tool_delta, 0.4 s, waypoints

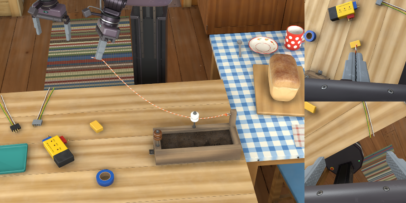R -376 1030 1519, 0 100 0, -94 0 33, 110. L -205 1056 1417, -32 89 -32, -29 23 93, 1. Camera 1346, -1 67 74, 100 2 0

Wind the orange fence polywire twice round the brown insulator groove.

L554433442515519478499
